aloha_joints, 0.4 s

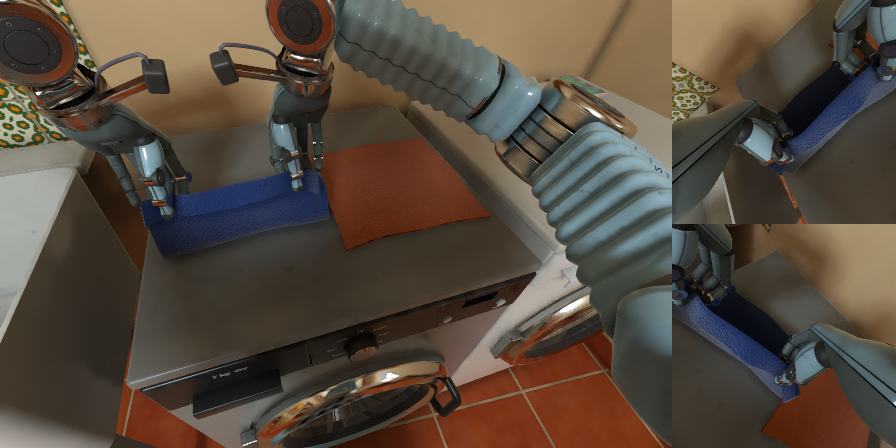R joints 80 49 -43 102 72 -102 57, 545 -74 85, -51 -2 -86, 86 10 -51, 4, tips 17 76 126, 24 97 126, 7 96 127, -11 93 123, -28 95 106. L joints 113 67 -93 106 94 -69 60, 543 109 86, -50 0 -87, -86 7 50, 2, tips 17 -72 126, 25 -92 127, 7 -90 127, -11 -90 122, -28 -93 106. Torso joints 285. Camera 160 -24 391, 66 -20 -72, -29 -96 0
[1.978, 1.164, -1.623, 1.849, 1.642, -1.198, 1.051, 0.02, 0.017, -0.072, 0.126, 0.025, -0.092, 0.127, 0.007, -0.090, 0.127, -0.011, -0.090, 0.122, -0.028, -0.093, 0.106, 1.402, 0.855, -0.752, 1.786, 1.256, -1.779, 1.003, 0.04, 0.017, 0.076, 0.126, 0.024, 0.097, 0.126, 0.007, 0.096, 0.127, -0.011, 0.093, 0.123, -0.028, 0.095, 0.106, 0.285]

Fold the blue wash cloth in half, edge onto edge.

[1.881, 0.970, -1.618, 1.443, 1.802, -1.262, 0.783, 0.00, 0.017, -0.078, 0.125, 0.025, -0.090, 0.126, 0.006, -0.088, 0.127, -0.011, -0.091, 0.122, -0.028, -0.093, 0.106, 1.464, 0.748, -0.847, 1.386, 1.304, -1.725, 0.785, 0.00, 0.017, 0.080, 0.125, 0.024, 0.095, 0.126, 0.006, 0.094, 0.126, -0.011, 0.093, 0.123, -0.028, 0.095, 0.106, 0.285]
